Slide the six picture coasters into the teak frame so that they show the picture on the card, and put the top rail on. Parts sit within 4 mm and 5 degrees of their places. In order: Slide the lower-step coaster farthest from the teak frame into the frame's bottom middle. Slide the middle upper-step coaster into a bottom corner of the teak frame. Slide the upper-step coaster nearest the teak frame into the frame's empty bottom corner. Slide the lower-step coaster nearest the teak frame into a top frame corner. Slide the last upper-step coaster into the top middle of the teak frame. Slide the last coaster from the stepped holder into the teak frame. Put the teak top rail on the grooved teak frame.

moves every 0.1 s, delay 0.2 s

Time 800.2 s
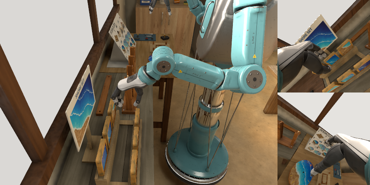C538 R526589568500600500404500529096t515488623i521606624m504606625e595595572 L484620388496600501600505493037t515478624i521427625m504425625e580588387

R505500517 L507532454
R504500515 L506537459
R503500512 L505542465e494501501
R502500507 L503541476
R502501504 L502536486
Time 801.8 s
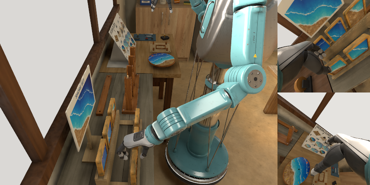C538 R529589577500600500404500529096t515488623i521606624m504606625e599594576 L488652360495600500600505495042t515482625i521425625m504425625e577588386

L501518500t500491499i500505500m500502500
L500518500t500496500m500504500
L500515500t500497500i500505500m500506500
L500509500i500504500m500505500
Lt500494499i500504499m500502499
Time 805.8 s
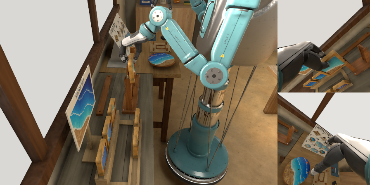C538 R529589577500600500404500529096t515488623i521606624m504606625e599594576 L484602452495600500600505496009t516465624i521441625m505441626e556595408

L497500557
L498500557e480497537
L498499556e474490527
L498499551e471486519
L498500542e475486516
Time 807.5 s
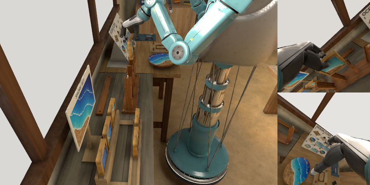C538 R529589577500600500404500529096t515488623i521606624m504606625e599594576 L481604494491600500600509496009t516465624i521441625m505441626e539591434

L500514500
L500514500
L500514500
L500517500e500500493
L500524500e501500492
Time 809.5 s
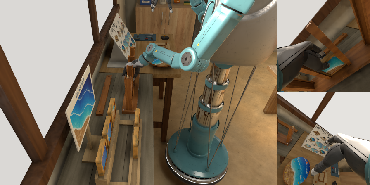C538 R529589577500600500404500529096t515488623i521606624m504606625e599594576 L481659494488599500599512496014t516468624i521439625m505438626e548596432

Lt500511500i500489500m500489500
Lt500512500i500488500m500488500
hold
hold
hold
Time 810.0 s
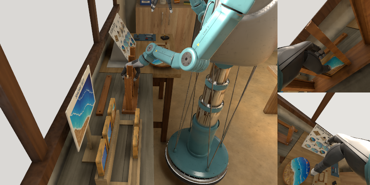C538 R529589577500600500404500529096t515488623i521606624m504606625e599594576 L481659494488599500599512496038t516480624i522426625m504426626e548596432

L500488500
L500474500
L500460499
L500451500
L500445500e490494493
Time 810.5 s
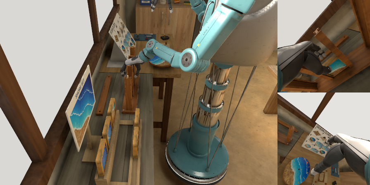C538 R529589577500600500404500529096t515488623i521606624m504606625e599594576 L481647494488599500599512496041t516482624i522425625m504425626e548596429

L499444498t499500500e487493495
L497446490e487493491
L495452479e488493485
L492465464499500499500e491492473
L490479452500500498500
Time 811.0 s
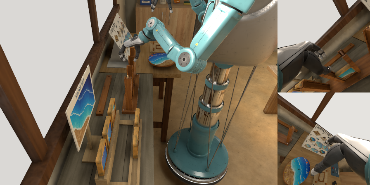C538 R529589577500600500404500529096t515488623i521606624m504606625e599594576 L480621490488599500599512496041t515482624i522425625m504425626e542593424

L489491446
L488498445500500499500
L488501444
L488501444500500499500e508482454
L488501444500500498500e508479456
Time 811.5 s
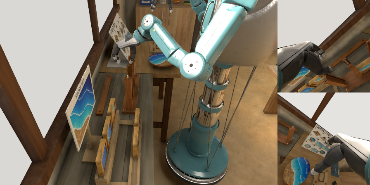C538 R529589577500600500404500529096t515488623i521606624m504606625e599594576 L474616462490599500599510496041t515482624i522425625m504425626e544587402

L488502444e510477459
L489503444
L489503444500500499500
L488504444
L488506445500500499500
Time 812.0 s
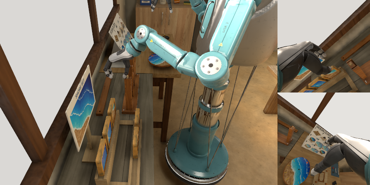C538 R529589577500600500404500529096t515488623i521606624m504606625e599594576 L468617429492600500600508495041t515482624i522425625m504425626e550575380

L488510445500500498500
L489513446
L489518448500500499500
L490524452
L493529463
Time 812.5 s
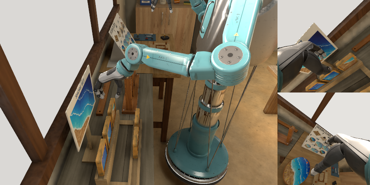C538 R529589577500600500404500529096t515488623i521606624m504606625e599594576 L463623403495600500600505495041t515482624i522425625m504425626e554563369

L495530475
L497524488
L499516496
L500509499
L500504500
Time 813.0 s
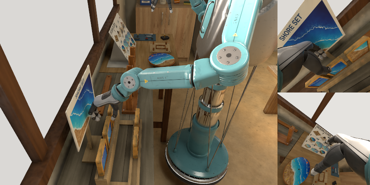C538 R529589577500600500404500529096t515488623i521606624m504606625e599594576 L460636391495600500600505495041t515482624i522425625m504425626e553566371

L500502500
hold
hold
hold
L500506500
L500512500t500497500i500503500m500503500
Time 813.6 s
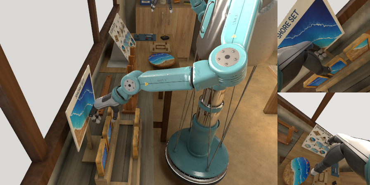C538 R529589577500600500404500529096t515488623i521606624m504606625e599594576 L460637391495600500600505495041t515482624i522425625m504425626e553567372

L500516501i499502500m500502500
L500518501t501491499i499506499m500503499
L501518500t500496500i500504500m500504500
L500514500t500497500i500504500m500505500
L500508500t500498500m500501500
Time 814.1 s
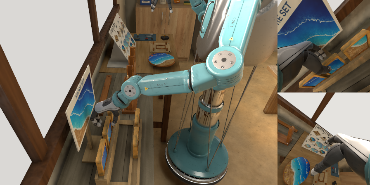C538 R529589577500600500404500529096t515488623i521606624m504606625e599594576 L460645391495600500600505495033t515476624i521429625m504428625e552571375

Lt501489498i500507499m500503499
Lt500501500i500501500m500501500
Lt500496499i500504499m500504499
Lt499503501i500500501m500501500
Lt500495501i500503500m500506500
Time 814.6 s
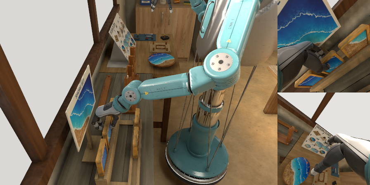C538 R529589577500600500404500529096t515488623i521606624m504606625e599594576 L460647391495600500600505495023t516472623i521435625m505432625e552572376

Lt500493501i500503501m500509501
Lt500497500i500505500m500504500
Lt500496500i500505500m500505500
L500499500t500497499i500503499m500502499
L500492500t501488497i500506498m500504499
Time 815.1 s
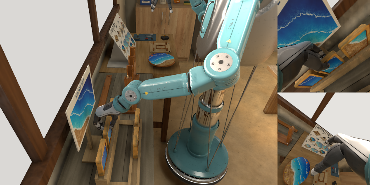C538 R529589577500600500404500529096t515488623i521606624m504606625e599594576 L460647391495600500600505495013t515467624i521439626m505439625e552572376

L500483500t502481493i499510496m500506497
L500472499t502480492i499512495m500507496
L500462499t502481493i499513495m500508497
L500454500m500508497
L500448503e499466480
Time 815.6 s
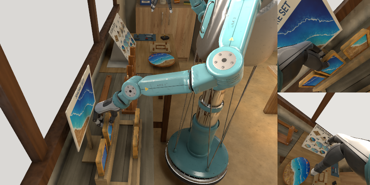C538 R529589577500600500404500529096t515488623i521606624m504606625e599594576 L461639391495600500600505495009t516464623i520440625m504440625e554566371

L502447511t501482493
L504450521
L506458532
L507467541
L508476548
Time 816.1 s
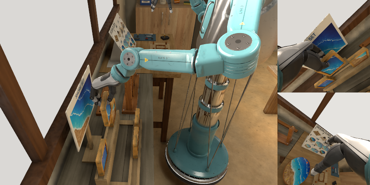C538 R529589577500600500404500529096t515488623i521606624m504606625e599594576 L462613397494600500600506495009t516464624i520440625m504440625e553553364

L509482552
L509488553
L509492554
L509496555
L510498555
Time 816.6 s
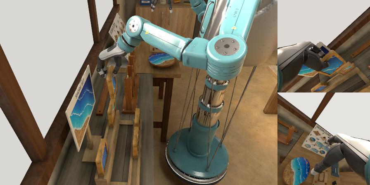C538 R529589577500600500404500529096t515488623i521606624m504606625e599594576 L466602424495600500600505495009t516464624i520440625m504440625e545564374

L510499555
L510500555
L510500555
L510500555
L509500554
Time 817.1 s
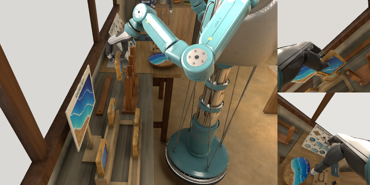C538 R529589577500600500404500529096t515488623i521606624m504606625e599594576 L471602453495600500600505495009t516464624i520440625m504440625e535577395

L509500554
L510500555e488505547
L510500555e490502547
L510500554e493501548
L510501554e495500549
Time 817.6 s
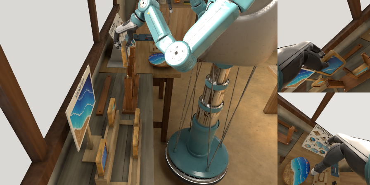C538 R529589577500600500404500529096t515488623i521606624m504606625e599594576 L476602485495600500600505495009t516464624i520440625m504440625e528582420

L510500555e497497549
L510500554e500494547
L509500547t500482493e502493541
L507500538e502494533
L505500526
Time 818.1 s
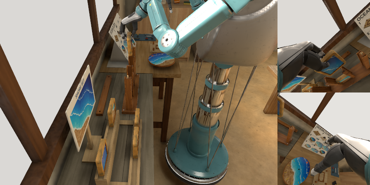C538 R529589577500600500404500529096t515488623i521606624m504606625e599594576 L481602511495600500600505495009t516464624i520440625m504440625e527580445

L503499516
L501499508
L500500504
hold
hold
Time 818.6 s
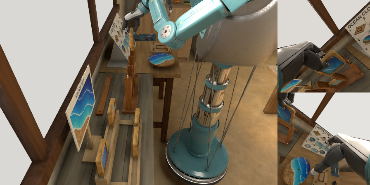C538 R529589577500600500404500529096t515488623i521606624m504606625e599594576 L482602521495600500600505495009t515464623i520440625m504440625e528578452

hold
L500506500499500502500
L500512500498501504500
L499515500499501504500t500483494m501509496
L499514499500501503500
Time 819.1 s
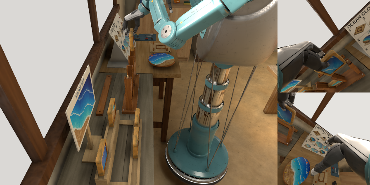C538 R529589577500600500404500529096t515488623i521606624m504606625e599594576 L482605521492600499600508495009t515464623i520440625m504440625e528579452

L500514499
L500514500
L500515500
L500517500
L500525500
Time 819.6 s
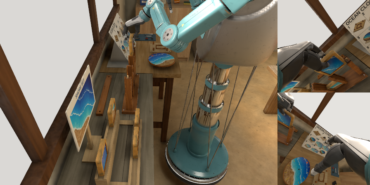C538 R529589577500600500404500529096t515488623i521606624m504606625e599594576 L482613521489599499599511494009t515465624i520440625m505440625e531582451

L500534500
L500541500e508506499
L500543500e508505501
L500544500e509505504
L500545500e508504506
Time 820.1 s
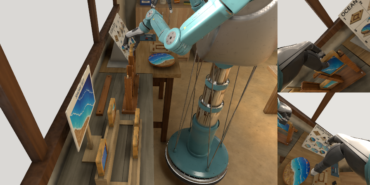C538 R529589577500600500404500529096t515488623i521606624m504606625e599594576 L482633521489599498599510494009t515465624i520441625m505441625e535585450

L500544500e501499508
L500543500e496494510
L500535500e496493512
L500528499500500500500t501486495i500509497m500506497e499494513
L500520500t500495499i500503499m500502499e501496512
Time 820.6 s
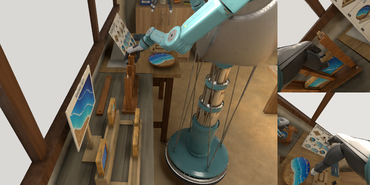C538 R529589577500600500404500529096t515488623i521606624m504606625e599594576 L482655521489599498599511494009t515465624i520441625m505441625e536584455

L500514500t500501500i500499500m500499500e501497510
L500507500t500501500i500499500m500499500e500497505
L500502500t500502500i500498500m500498500e498498502
Lt500502500i500498500m500497500
Lt500506500i500494500m500494500
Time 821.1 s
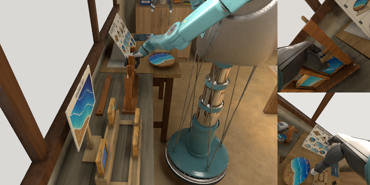C538 R529589577500600500404500529096t515488623i521606624m504606625e599594576 L482660521489599498599511494013t515467624i521439625m505439625e536582459

Lt500511500i500489500m500489500
Lt500512500i500488500m500488500
hold
hold
L500498500m499499500
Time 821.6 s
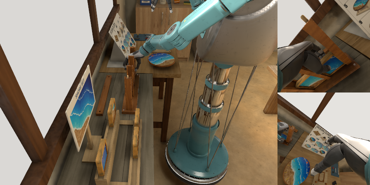C538 R529589577500600500404500529096t515488623i521606624m504606625e599594576 L482660521489599498599511494038t515479624i521426625m505426625e536582459

L500488500e490496493
L500475500e483493486
L500461500e480492481
L500451500e480491480
L499444500e480488483
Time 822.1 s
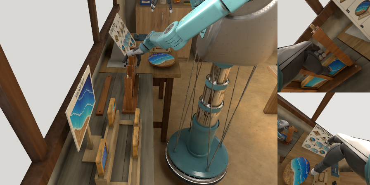C538 R529589577500600500404500529096t515488623i521606624m504606625e599594576 L482650521489599498599511494041t514481624i521425625m504425625e530579454

L499443498e481486486
L498445491e482485483
L496450481e482486477
L492463466e488493465
L489477453500499499500
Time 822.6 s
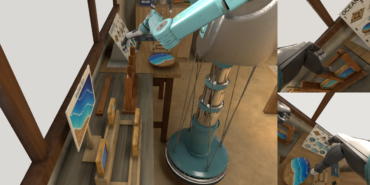C538 R529589577500600500404500529096t515488623i521606624m504606625e599594576 L481622517489599499599511494041t515481624i521425625m504425625e520573443

L488490445
L488497444500500499500
L488501444500500498500
L488502444e505490448
L488502444e507486450
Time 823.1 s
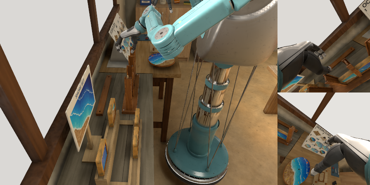C538 R529589577500600500404500529096t515488623i521606624m504606625e599594576 L476616490491600499599509494041t515481624i521425625m504425625e519571416

L488501444500499499500e510484452
L488501444e513483454
L488502444500500499500e515481456
L488502444500500499500e516479459
L488503444
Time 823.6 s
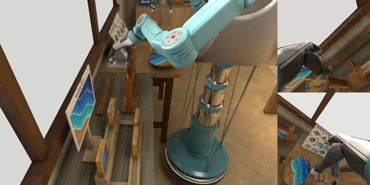C538 R529589577500600500404500529096t515488623i521606624m504606625e599594576 L470617460492600499600508495041t515481624i521425625m504425625e525563391

L488506445501500499500
L488510445501499498500
L489519449
L490528455
L493533467
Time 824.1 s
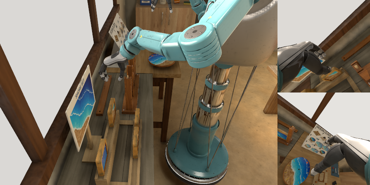C538 R529589577500600500404500529096t515488623i521606624m504606625e599594576 L464622431495600500600505496041t515481624i521425625m504425625e535553375

L496533479
L499526491
L499517497
L499509500
L500505500
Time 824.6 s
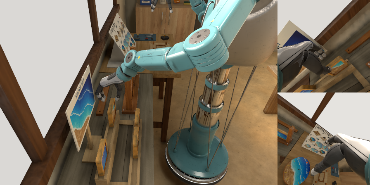C538 R529589577500600500404500529096t515488623i521606624m504606625e599594576 L462636421495600500600505496041t515481624i521425625m504425625e537556375

hold
hold
hold
L500506500
L500513500t501497500i500502500m500503500
L500517500i500501500m500501500
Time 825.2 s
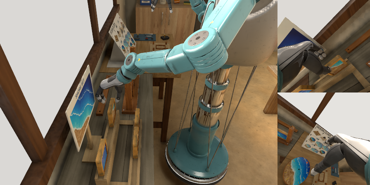C538 R529589577500600500404500529096t515488623i521606624m504606625e599594576 L462637421494600500600506496041t515481624i521425625m504425625e537558376

L500517500t501491499i500505500m500503499e497507507
L500517500t500496500m500505500
L500514500t500497500i500504500
L501509500t500502500i500501500m500501500
Lt500494499i500504499m500501499
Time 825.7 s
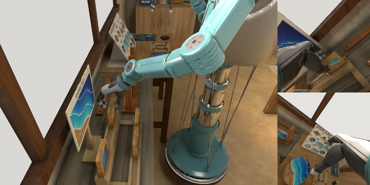C538 R529589577500600500404500529096t515488623i521606624m504606625e599594576 L462646421495600500600505496030t515475624i521430625m504429625e536562379

Lt500499500i500501500m500502500
Lt500497500i500502500m500502500
Lt500493498i500505499m500504499
Lt500498500i501503500m500503500
Lt500494501i501507501m500508501
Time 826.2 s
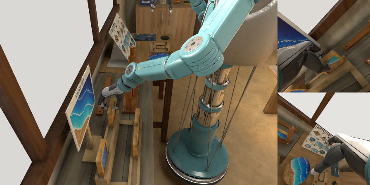C538 R529589577500600500404500529096t515488623i521606624m504606625e599594576 L462648421494600500600506496023t515471624i521433625m504433625e536562379

Lt500502501i500499501m500499501
Lt501491498i499506499m500503499
Lt500499500i500503500m500504500
Lt500498501i500504500m500505500
L500498500t499504501i501500500m500499500
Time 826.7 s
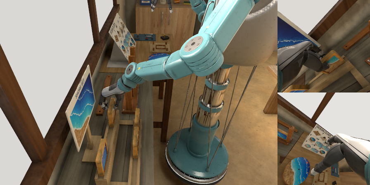C538 R529589577500600500404500529096t515488623i521606624m504606625e599594576 L462648421494600500600506496013t516466623i521438625m504437625e536562379

L500491500t500493498i500504498m500500499
L499482500t502485494i499508497m501502498
L499470501t502479492i499512496m501506497
L500461501t502482494
L501451503i499513496m500507498
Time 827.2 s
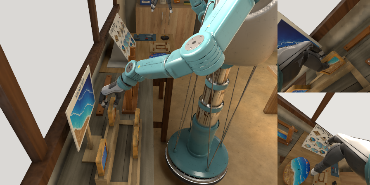C538 R529589577500600500404500529096t515488623i521606624m504606625e599594576 L462643421494600500600506496010t516464623i521439625m504438625e537559377

L502446505
L504443509
L506445515
L510452525
L513461535e489495506
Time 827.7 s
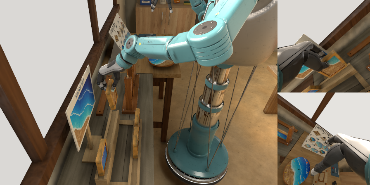C538 R529589577500600500404500529096t515488623i521606624m504606625e599594576 L463616424494600500600506496009t516464623i520440625m504439625e538547370

L517476545
L520490551
L521499554
L521501553
L519501547
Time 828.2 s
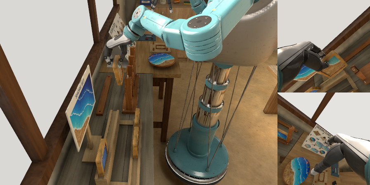C538 R529589577500600500404500529096t515488623i521606624m504606625e599594576 L472602448494600500600506496009t516464623i520440625m504439625e529552379

L516501539e484514530
L511500527
L506500516
L503501508
L502500504
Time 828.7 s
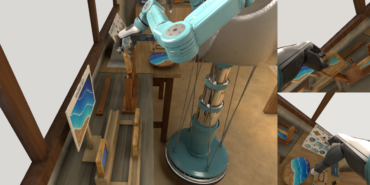C538 R529589577500600500404500529096t515488623i521606624m504606625e599594576 L479602466494600500600506496009t516464623i520440625m504439625e522559393

hold
hold
hold
L500502500500500502500
L501504500500501505500
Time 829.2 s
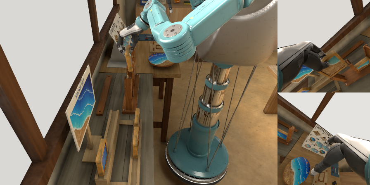C538 R529589577500600500404500529096t515488623i521606624m504606625e599594576 L480602467494600500600506496009t516464623i520440625m504439625e521560394

L501505500500501507500
L501504500500500508500
L501505500500500507500
L502505500500501507500
L501508500
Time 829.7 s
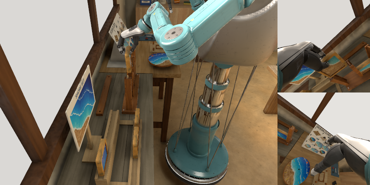C538 R529589577500600500404500529096t515488623i521606624m504606625e599594576 L480604467484599500599516495009t516464623i520440625m504439625e523562393

L501512500500500502500
L500514500
L500516500
L500521500
L500527500
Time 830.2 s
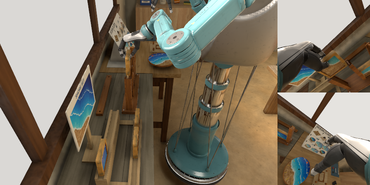C538 R529589577500600500404500529096t515488623i521606624m504606625e599594576 L480611467479598500598521495009t516464623i520440625m504439625e526565393

L500536500e506511503
L500544500e507513505
L500548500e508516507
L500549500e509517509
L500548500e509517511
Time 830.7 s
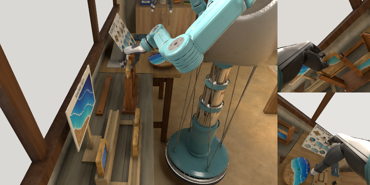C538 R529589577500600500404500529096t515488623i521606624m504606625e599594576 L480631467479598500598521495009t516464623i520440625m504439625e529572396

L500547500e509516513
L500542499t503483494m500505498e508514513
L500534499t502487495i500509496m500504498e506512511
L501525500t501496499i500503499m500501500e505509509
L501516501t500501500i500499500m500499500
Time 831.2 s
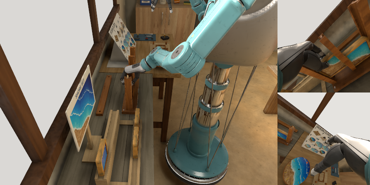C538 R529589577500600500404500529096t515488623i521606624m504606625e599594576 L480655467479598500598521495010t516464623i520440625m504439625e533580403

L500508500t500501500i500499500m500499500
L500503500t500502500i500498500m500498500
Lt500502500i500498500m500497500
Lt500506500i500494500m500494500
Lt500512501i500489500m500490500
